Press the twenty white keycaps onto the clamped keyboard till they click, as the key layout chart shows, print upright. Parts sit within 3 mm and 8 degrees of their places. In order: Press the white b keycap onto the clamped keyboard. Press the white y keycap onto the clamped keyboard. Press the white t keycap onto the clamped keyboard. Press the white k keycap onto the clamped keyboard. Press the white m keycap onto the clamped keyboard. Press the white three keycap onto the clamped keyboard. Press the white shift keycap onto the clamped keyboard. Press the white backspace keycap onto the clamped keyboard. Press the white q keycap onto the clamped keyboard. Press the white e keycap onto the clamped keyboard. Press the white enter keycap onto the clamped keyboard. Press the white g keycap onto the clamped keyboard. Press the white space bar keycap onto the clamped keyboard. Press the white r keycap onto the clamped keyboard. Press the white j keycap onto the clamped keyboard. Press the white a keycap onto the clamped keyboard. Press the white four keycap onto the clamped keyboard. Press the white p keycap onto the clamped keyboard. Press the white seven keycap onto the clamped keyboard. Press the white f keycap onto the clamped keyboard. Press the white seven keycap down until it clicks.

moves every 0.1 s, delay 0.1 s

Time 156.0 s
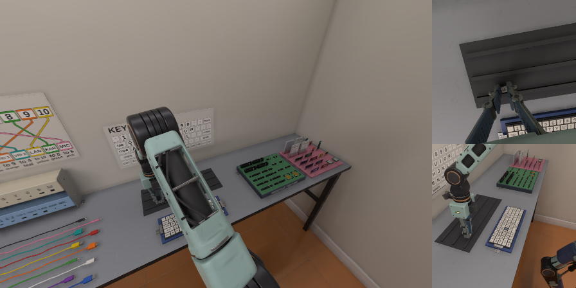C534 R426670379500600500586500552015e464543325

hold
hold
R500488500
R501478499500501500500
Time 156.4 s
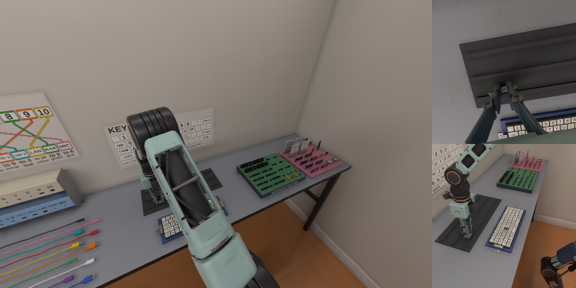C534 R426670379500600500586500551015e464543325

R506479495501508500500
R513489491500517500500
R518492488500524500500
R522492486500528500500
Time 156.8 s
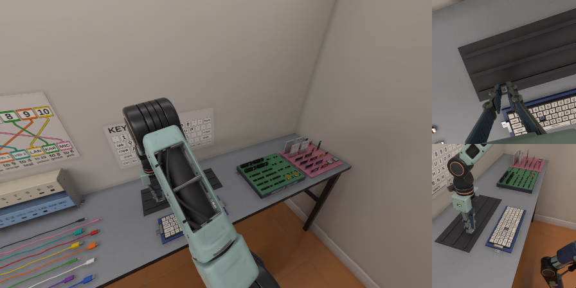C534 R429663377500600500592500540015e466537321

R523494485500530500500
R523496485500530499500
R524497485499530499500
R523498484499530500500
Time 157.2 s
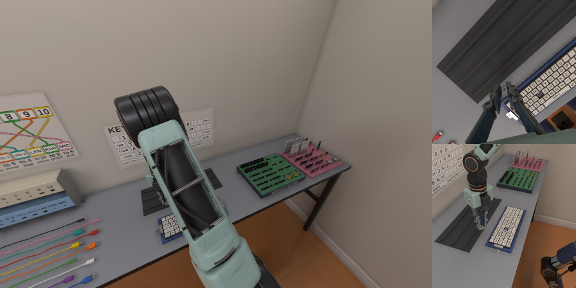C534 R440660369500600500600500491015e468530314

R524500484500530500500
R523501485500529499500
R523503484500530499500
R523504485500530499500
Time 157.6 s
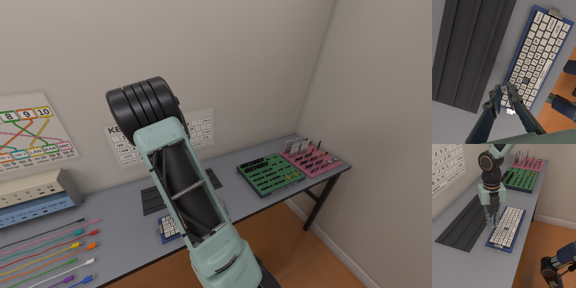C534 R451660363500600500585500447015e470525309

R524506484500530499500
R522507485500529500500
R518507487500524500500
R514506490500518499500
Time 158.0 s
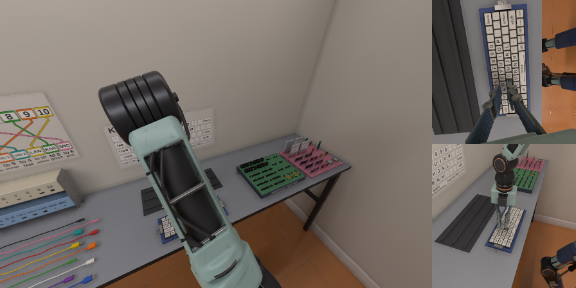C534 R461663356500600500553500415015e471523306

R507503495500509499500
R503501499
hold
hold
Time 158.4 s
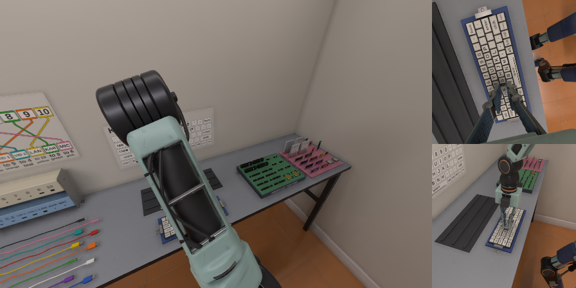C534 R463664354500600500543500410015e471522305

R499505500
R499510500
R500508500
R500503500500500501510
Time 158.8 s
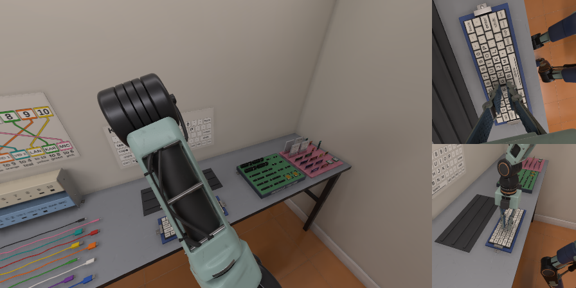C534 R463667354501600500543500410015e470524306

R500500500500500501505
hold
hold
hold
R498497499
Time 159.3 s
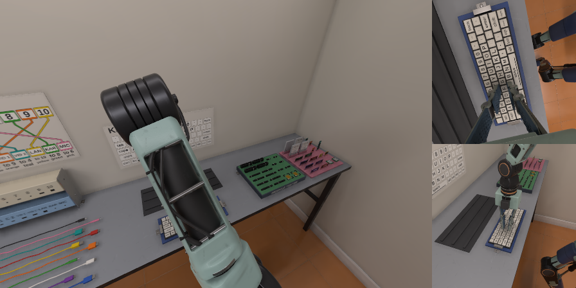C534 R463667354500600500543500410020e470524307

R497494498500500500488
hold
hold
R500500500
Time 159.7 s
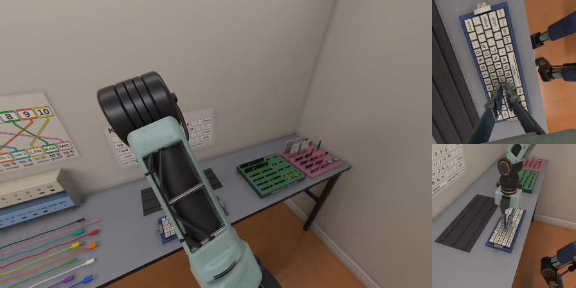C534 R462666354500600500543500410007e470523306

R500501500
R500508500
R500515500
R500512500
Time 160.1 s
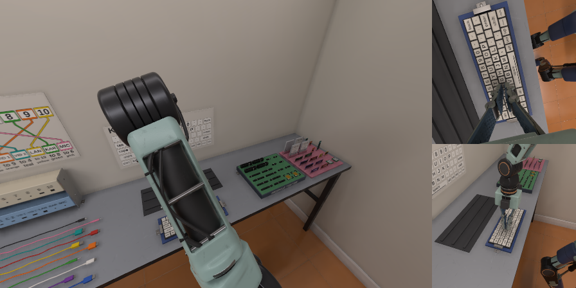C534 R462667354500600500543500410007e470524307

hold
hold
R500494500
R498480500500500499540
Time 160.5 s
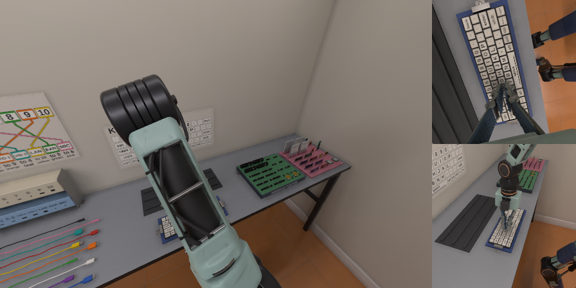C534 R462668354499600500543500410006e469524308

R491474500500500500540
R482478500500500500540
R474480501500500500540
R469478501500500500531
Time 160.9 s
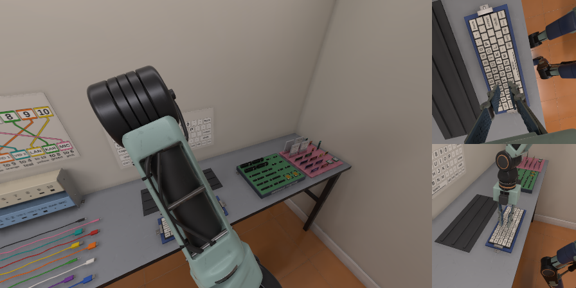C534 R458659353500600500543500410029e470520301

R468476501
R469477501
R474481501
R481486500
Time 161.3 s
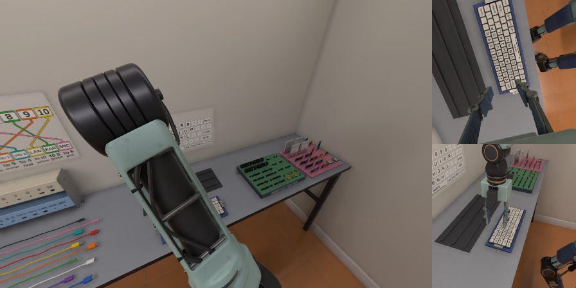C534 R445648354500600500543500410060e468519294

R490493500
R496498500
hold
hold
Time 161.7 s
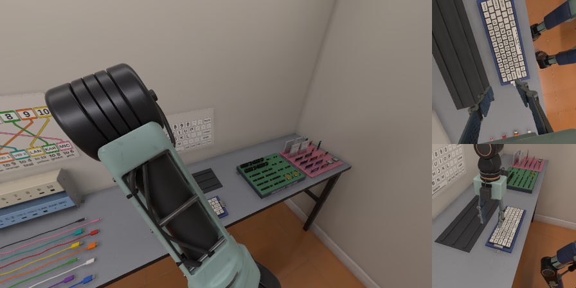C534 R439645354500600499543500410060e467519293

R509502504501500500470
R519504509
R527507512
R531510514
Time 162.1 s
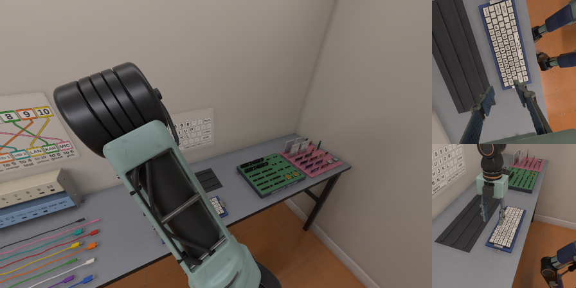C534 R445646356500600500543500410048e468519294

R533515515
R532518514
R533522515
R532523515500500500500
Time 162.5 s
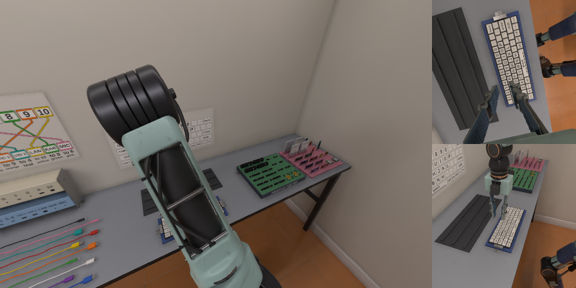C534 R459653363500600500543500410030e471520301

R527521511
R520517508
R510510505
hold
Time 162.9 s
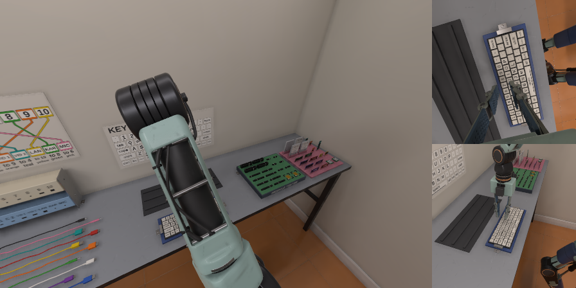C534 R470661368500600500543500410030e473524311

hold
hold
R499504499500500500478
R497508498
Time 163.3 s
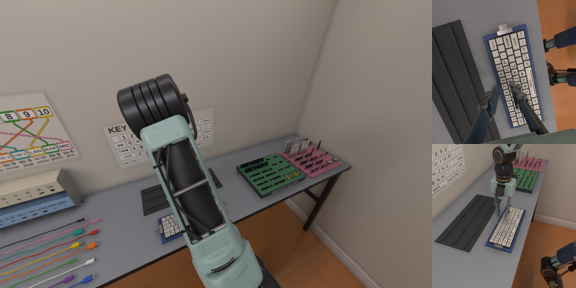C534 R470662368500600500543500410030e473525311

R496511497
R496511497
R498514498
R500516499
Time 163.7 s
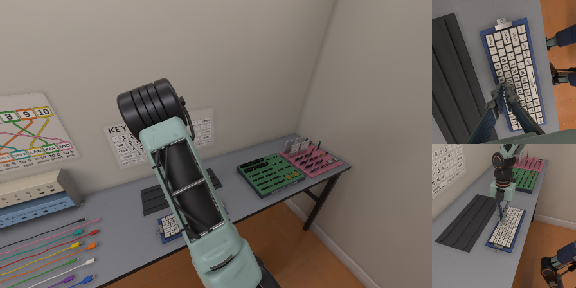C534 R468667367500600500543500410007e472527313

R500510500
R500511500
hold
hold
R500501500
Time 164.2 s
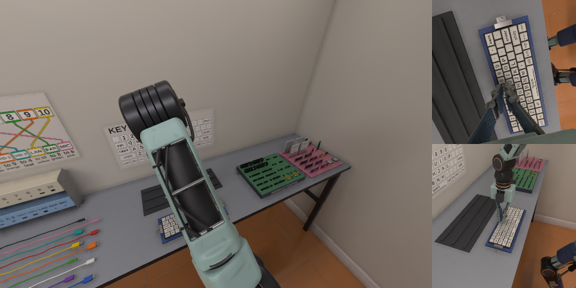C534 R468668367499600500543500410006e471528315

R501491500500500499523
R503483502500500500500
R505482503
R505490503
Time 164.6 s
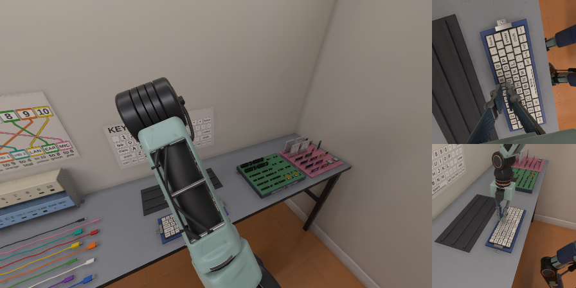C534 R469664367500600500543500410015e472526312

hold
hold
hold
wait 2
R499499501497493500479
